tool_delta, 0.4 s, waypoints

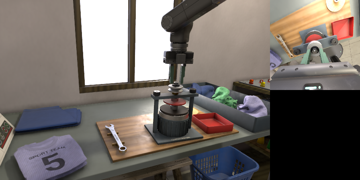R 176 172 754, 0 100 -1, 100 0 8, 31. Base. Camera 423, 0 28 96, 100 -2 0

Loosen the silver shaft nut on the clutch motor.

R500499500500500596500 B500500500
